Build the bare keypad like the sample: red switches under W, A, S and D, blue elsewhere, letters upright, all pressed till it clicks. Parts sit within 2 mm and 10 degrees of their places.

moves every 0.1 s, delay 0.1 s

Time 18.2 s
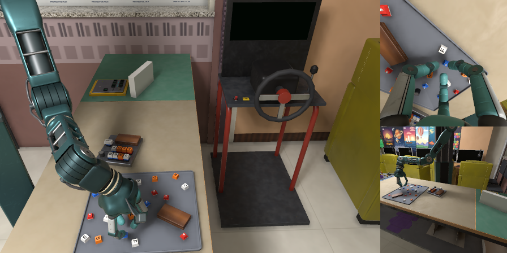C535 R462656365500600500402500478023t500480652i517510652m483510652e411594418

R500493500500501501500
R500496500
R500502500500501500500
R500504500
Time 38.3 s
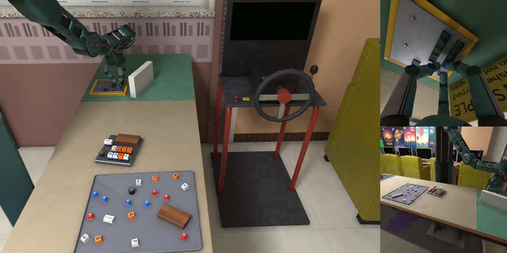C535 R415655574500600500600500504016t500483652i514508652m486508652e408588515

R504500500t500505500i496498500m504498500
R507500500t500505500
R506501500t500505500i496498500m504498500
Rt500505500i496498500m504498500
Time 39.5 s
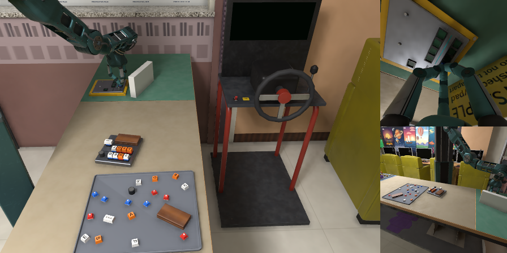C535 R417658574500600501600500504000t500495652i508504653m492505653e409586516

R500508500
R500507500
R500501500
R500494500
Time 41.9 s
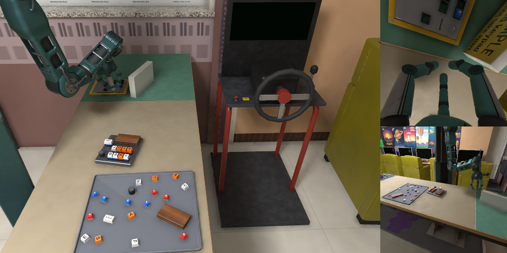C535 R417648540512598518598492480025t500479652i518510653m482510653e394609476

R521501435499524500500i499500500
R521501436499527501500
R522501436498530501500
R521501436498534502500
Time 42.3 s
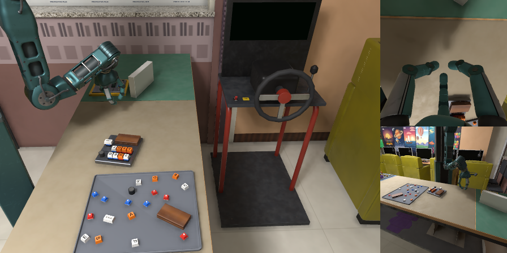C535 R425648513516598514585493447023t500480652i517510653m483510652e382610459

R520501436498536502500
R517501438499538502500
R515501440499538502500
R513501442499539503500
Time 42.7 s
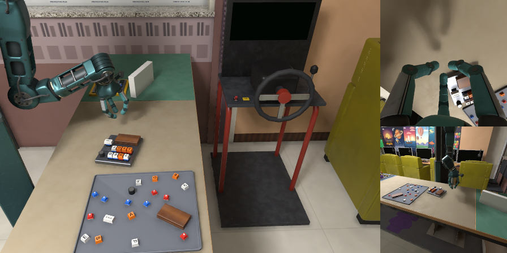C535 R433649488517598505549496413023t500480652i517510653m483510652e370609458

R512501444499539503500
R510501445500539503500
R508501446500539503500
R507501446501539503500
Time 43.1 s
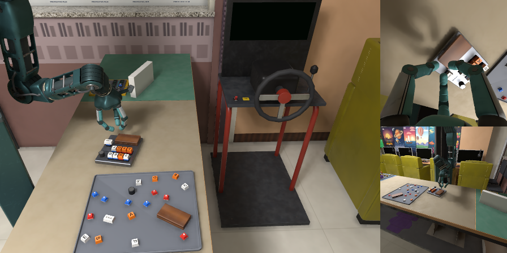C535 R437649465513599498498498400023t500480652i517510653m483510652e367608466

R506501445501538503500
R505501442502538503500
R504501440502539504500
R501501437503538504500
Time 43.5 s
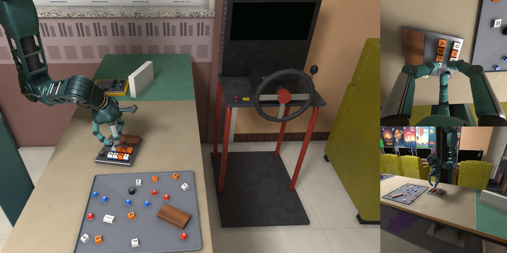C535 R438649443506600496447500415023t500480652i517510653m483510652e374609469

R497501434503537503500
R492503433502535502500
R489505435501532502500
R488507446500525501500
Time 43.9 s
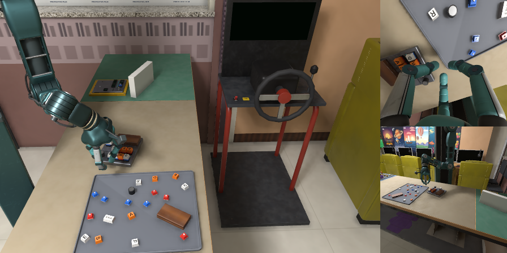C535 R436650417501600500413501451023t500480652i517510653m483510652e384610463

R490509459500518501500
R492511473500512501500
R494513481499509500500
R496512489
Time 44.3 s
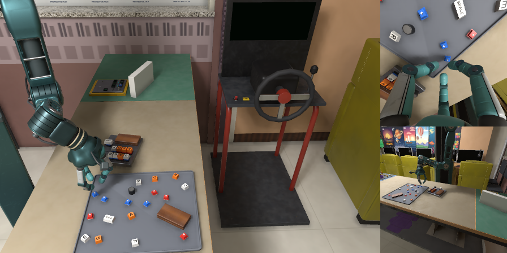C535 R432654402500600501404500473023t500480652i517510653m483510652e388610455

R498509495499502500500
R499506499
R500504500
hold
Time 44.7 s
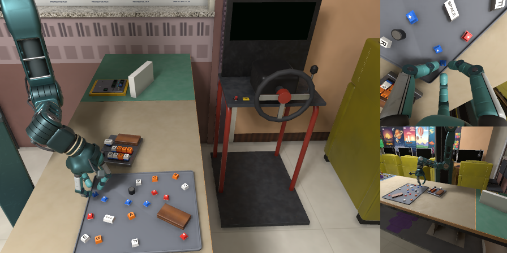C535 R431657400500600500403500476023t500480652i517510653m483510652e388610455

hold
hold
R500501502500506500500
R499503503500511500500
R499506503500509500500
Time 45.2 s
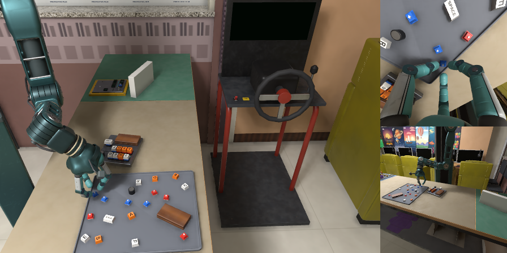C535 R431658400500600500403500476023t500480652i517510653m483510652e388610456

R500508501
R500508500
R500507499
hold
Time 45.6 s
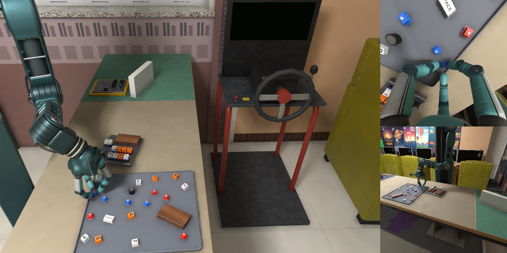C535 R431661401500600500401500486023t500480652i517510653m483510652e387610458

R500502500
hold
hold
Rt500505500i495497500m504498500
hold
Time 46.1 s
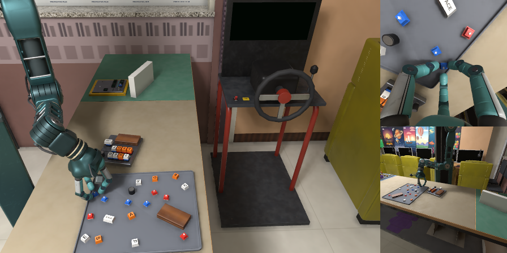C535 R431662401500600500401500486023t500480652i517510653m483510652e387610458

Rt500505500i495497500
Rt500505500i495497499m504498500
Rt500505500i495497500m504498500
Rt500505500i495497500m504498500
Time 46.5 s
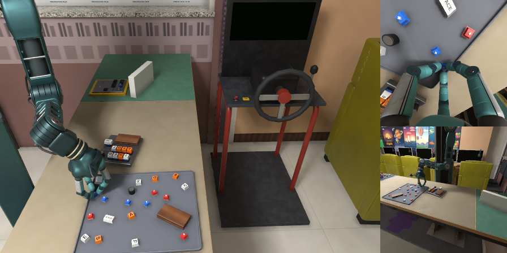C535 R431662401500600500401500486012t500486652i512507653m487508652e387610458

Rt500499500i500500499m504498500
Ri500500499m504498500
Rm504498500
Rm504498500
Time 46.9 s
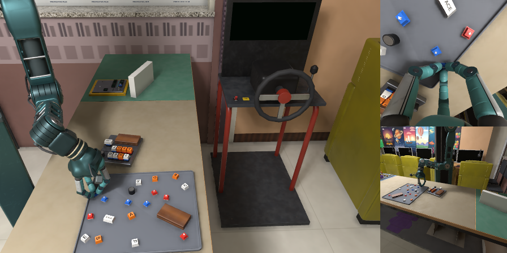C535 R431662401500600500401500486008t500487653i511506653m491505652e387610458

Rt500502499i498499499m501499499
Rt500505498i495497497m503498497
Rm504498497
hold
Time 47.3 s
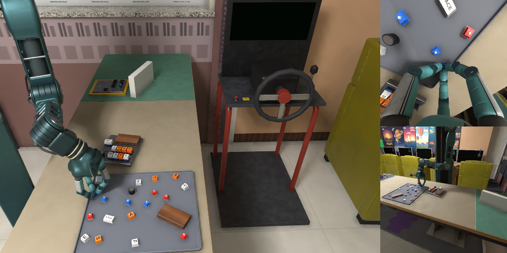C535 R431662401500600500401500486004t500488652i510506652m494504652e387610458

Rt500502499
Rt500502499
hold
R503501500
R507501501
R510501501
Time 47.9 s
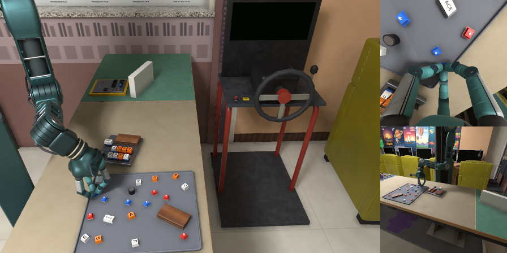C535 R431662401500600500401500486002t500489651i510506652m494503651e387610458

R509501501
R506501500
R503501500
hold
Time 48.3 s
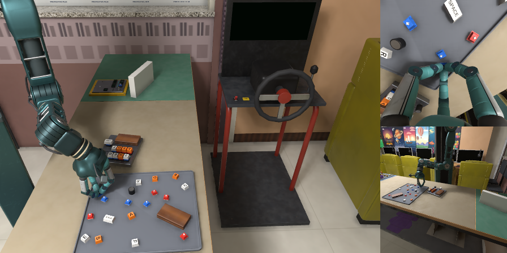C535 R434662401500600500401500486002t500489651i510506652m494503651e387610457

hold
Rt500501500i497498499m501499500
Rt500497500i501500499m497502500
Rt500493501i505503501m492505501
Rt500492501i506504501m490506501
Ri507504501m491505501
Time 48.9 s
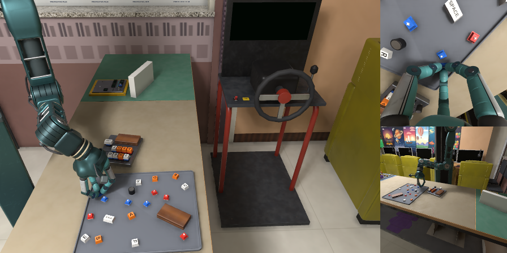C535 R434662401500600500401500486010t500485652i512507652m490506651e387610457

Ri503502500
Rm498501500
hold
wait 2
R500493500t500499500i501501500m499500500
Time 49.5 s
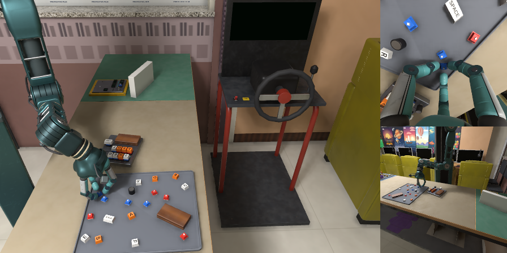C535 R434662401500600500401500486021t500481653i516509652m484509652e387610457

R500486501
R499484502
R498488503
R498495502
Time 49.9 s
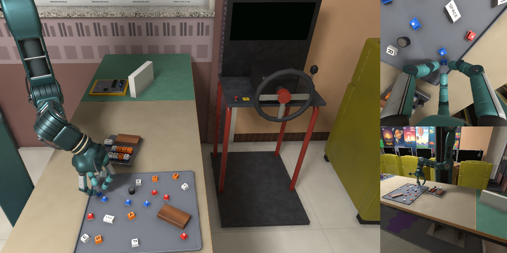C535 R434657401500600500401500486023t500480653i517510652m483510652e387610457

R499502501
R500505500
R500504500
hold
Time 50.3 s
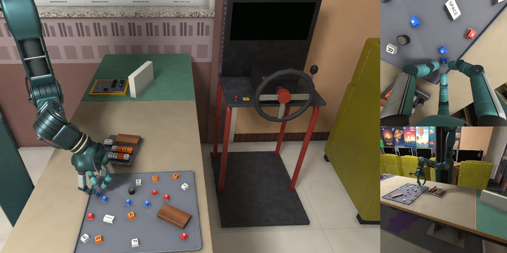C535 R434657402500600500401500486023t500480653i517510652m483510652e387610458

hold
hold
R499506500500499500500
R499512499
R499513499500499500500
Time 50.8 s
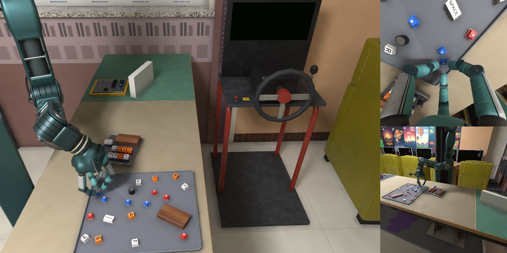C535 R433659402500600500401500485023t500480653i517510652m483510652e387610458

R500510499
R500506500
R500504501
hold
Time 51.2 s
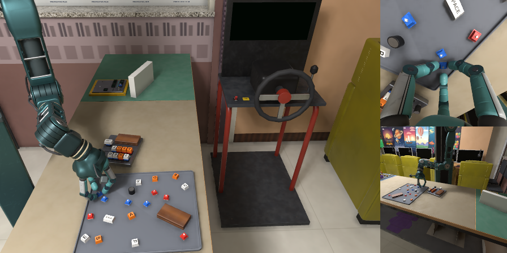C535 R433663401500600500401500485023t500480653i517510652m483510652e387610458

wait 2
Rt500505500i496498500m504498500
hold
Rt500505500i496498500
Rt500505500i496498500m504498500
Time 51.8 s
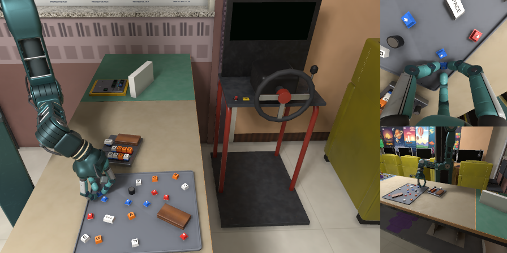C535 R433663401500600500401500485017t500484653i515509652m485509652e387610458

Rt500500499i501500500m504498500
hold
Rt500499499m504498500
Rm504498500
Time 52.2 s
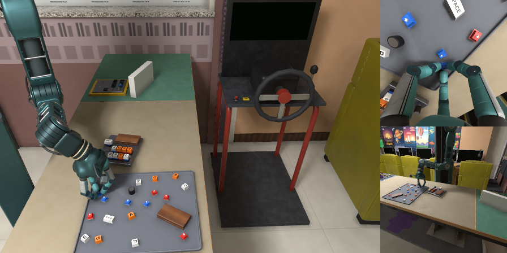C535 R433663401500600500401500485013t500485652i515508653m489506652e387610458

Rt500499500m504498500
Rm504498500
Rt500501500i499499499m501499499
Rt500504499i494497498m504497497
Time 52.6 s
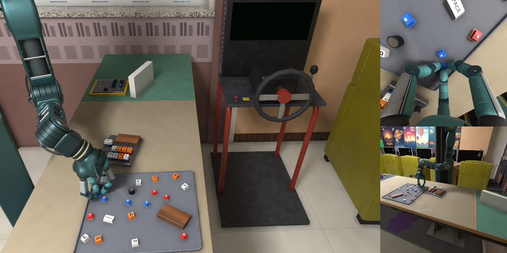C535 R433663402500600500401500485011t500484652i515509653m493504653e387610458

Ri496497498m503498498
hold
hold
R500498500
R500495500
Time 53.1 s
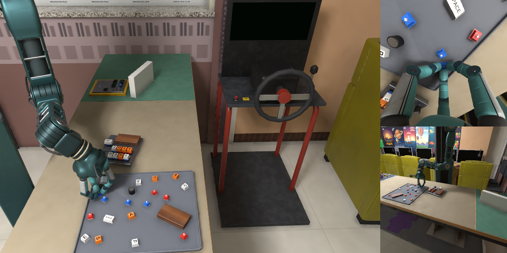C535 R433663401500600500401500485007t500486652i513508652m495503651e387610458

R500491500
R500488501500499500500i497498499
R502482507500497500500
R505478516500494500500m502499499
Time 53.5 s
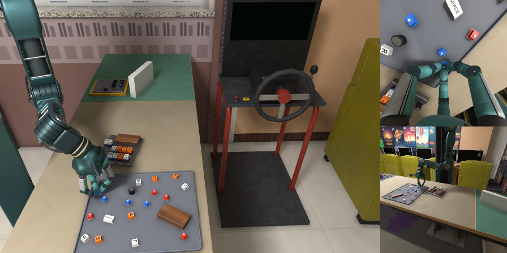C535 R433660402500600500401500484006t500486652i513507651m495503651e387610458

R507478532500489501500t500503499
R509481546500484501500
R509488558501478500500i496498498m503498498
R508493563501475500500t500503498
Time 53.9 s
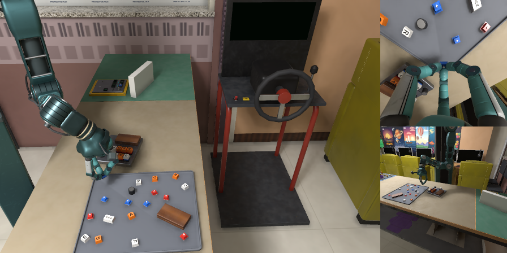C535 R436651413499600499404499470006t500486652i513507652m496503651e385610462

R504498566501472500500
R501499566501470500500
R497501566501467500500t500503499
R494501566501465500500
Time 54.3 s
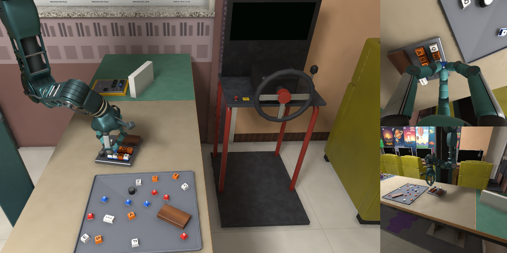C535 R439649439499600499422499437005t500486651i512507652m496502651e376609469

R491501565502464500500
R489500564502463500500
R487500561502462500500
R484500561501462500500
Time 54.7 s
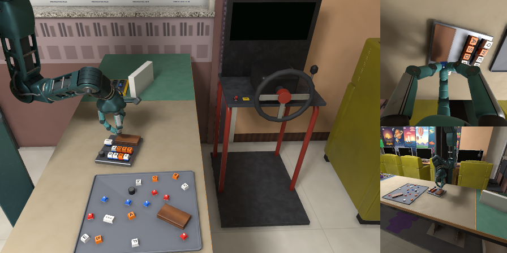C535 R436649466499600499462499407005t500486652i512507652m496502651e368608466

R482500561501463500500
R481498561502463500500
R479494561502464501500
R478490562502466501500
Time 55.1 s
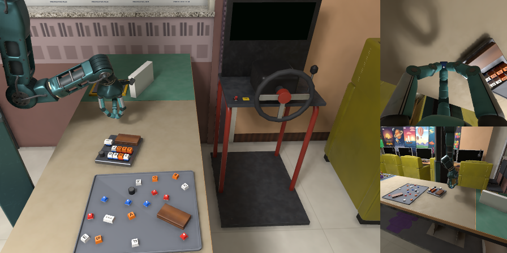C535 R429649490500600498514498401005t500486652i512507652m496502651e370609458

R477486562501469501500
R476484561501471501500
R475482560502475501500
R475481560502477501500
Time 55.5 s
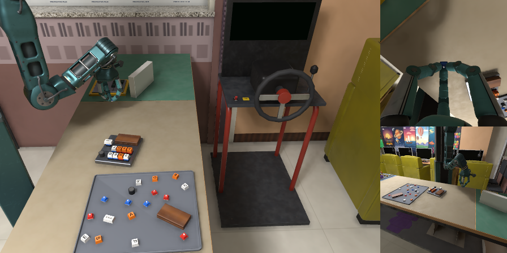C535 R420644515501600499556498417005t500486652i512507652m496502651e384610460

R475481560501480501500
R475482560501482501500
R476484559501485501500
R477487556501487501500
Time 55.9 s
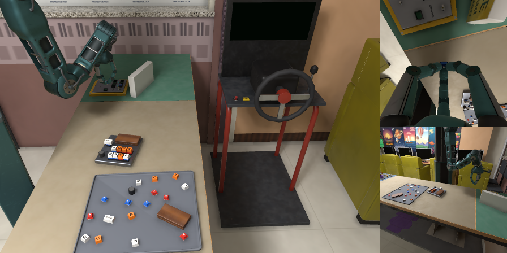C535 R411637536501600499575499434005t500486652i512507652m496502651e394608477

R482491546501490501500
R486495536501493501500
R490497527501495500500
R493498521501496500500i496497499m502498499
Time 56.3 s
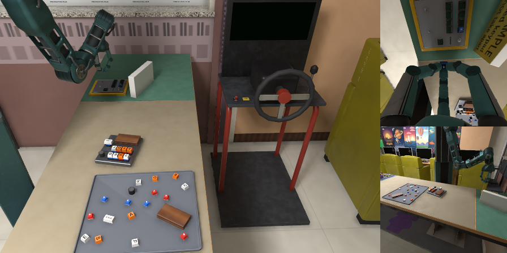C535 R402633558500600499586500449005t500486652i512507652m496502651e397603493

R496499513i496497499m502498499
Ri496496498m502498499
Ri497496498m502498499
Ri497497498m502498499
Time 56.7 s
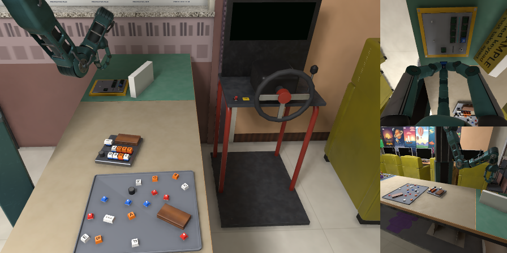C535 R401632564500600500588500452005t500486652i512507652m496502651e397601498

Ri497497498m502498499
R500504500i497497498m502498498e500504500
R500512500i497496498m502497498e500512501
R500521500i497496498m502497498e500520500
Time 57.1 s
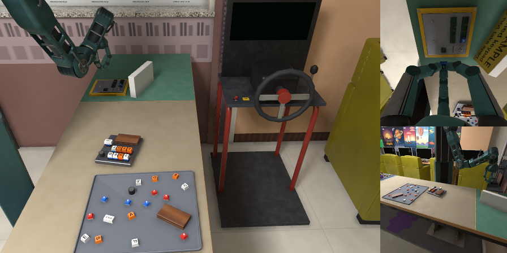C535 R401633564500600500588500452005t500486652i512507652m496502651e397602498

R500526500i497496498m502498499e500523499
R500527500i497496498m502498499e500523499
R500525500i497496498m502498499e500522500
R500522500i497496498m502497499e500522500
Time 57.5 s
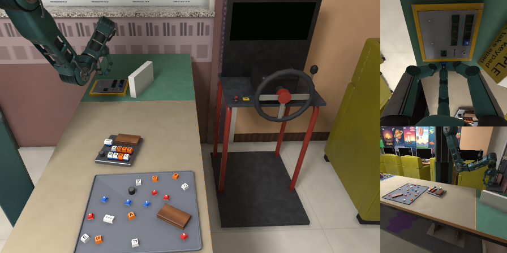C535 R401643564500600500588500452005t500486652i512507652m496502651e397610497

R500521500i497496498m502497499e500522500
R500521500i497496498m502497498e500522500
R500518500i497496498m502497498e500521501
R500511500i497496498m502497498e501517503
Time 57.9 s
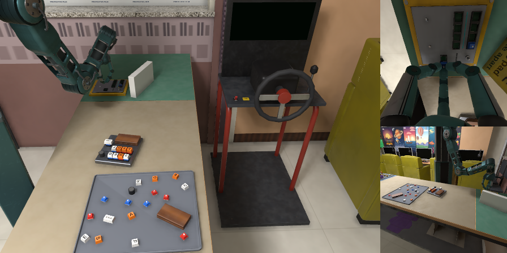C535 R401652564500600500588500452005t500486652i512507652m496502651e397619497

R500504500i497496498m501498499
Ri497496498m501498499
Ri497496498m501497499
Rt500504499i497496498m502497499
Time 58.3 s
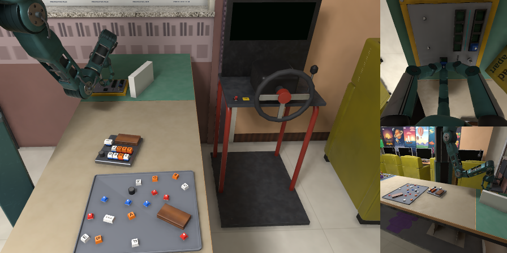C535 R401654564500600500588500452005t500486652i512507652m496502651e397624498

Ri497496498m502497499
R500502500i497496498m502497498
R500505500i497496498m502497498
R500506499i497496498m502497498
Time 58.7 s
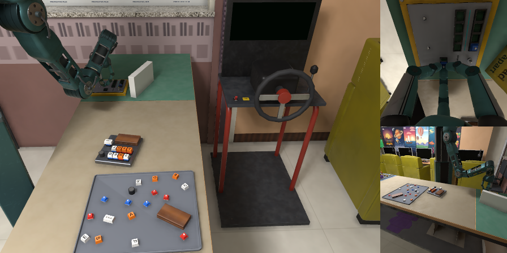C535 R401655564500600500588500452005t500487652i512507652m496502652e397624498

R500505499i497496498m501497498
R500503500t500504498i497496498m501497498
Ri497496498m501497498
R500501500i497496498m501497499
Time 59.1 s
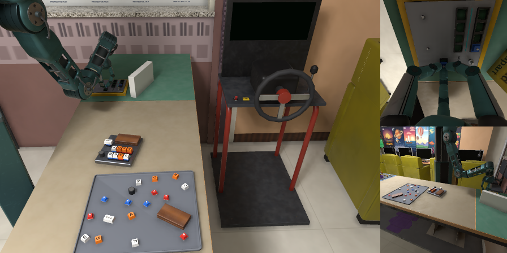C535 R401657564500600500588500452005t500487652i512507652m496502651e397624497

Ri497496498m501497499
Ri497496498m501497499
Ri497496498m502497499
Ri497496498m502497499
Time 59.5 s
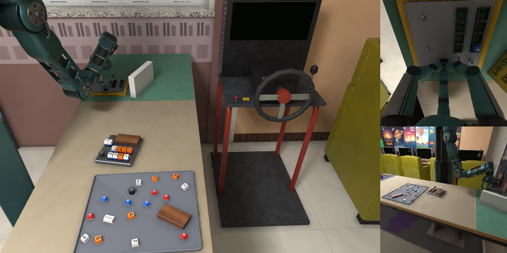C535 R401657564500600500588500452005t500487652i512507652m496502651e397624497

Ri497496498m501497499
Ri497496498m501497499
R500501500i497496498m501497499
R500503499499500500500i497496498m501497499
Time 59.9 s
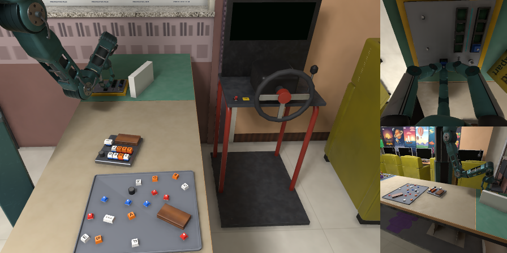C535 R401657564500600500588500452005t500487652i512507652m496502651e397624497

R500505498i497496498m501497498
R500505499i497496498m501497498
R500504500i497496498m501497499
R500504500i497496498m501497499
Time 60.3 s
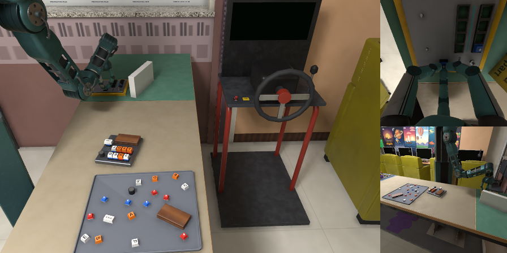C535 R401659563500600499588500452005t500487652i512507652m496502651e397624497

Ri497496498m501497499
Ri497496498m501497499
Ri497496498m501497499
Ri497496498m501497499
Rt500503498i497496498m501497498
Rt500502499i499498499m501499499
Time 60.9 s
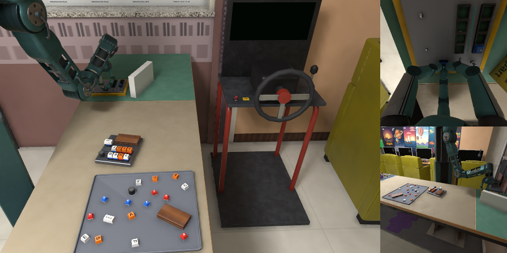C535 R401659563500600500588500452005t500487652i512507652m496502651e397625496

Rt500500501i499500500m500500501
Rt500499500i501501500m499501500
Rt500498500i502501500m498501500
Rt500498499i502501500
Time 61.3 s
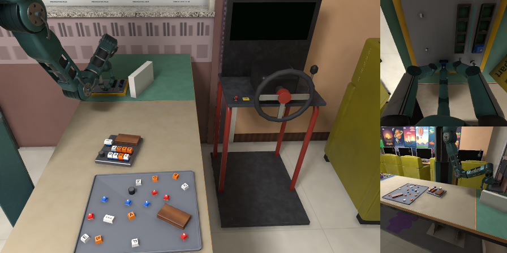C535 R400659563500600500588500452006t500486653i512507652m495503652e397625496

Rt500497500i503502500m497502500
R500501500i504502501
Rt500499500
R500498500t500501500i504502501
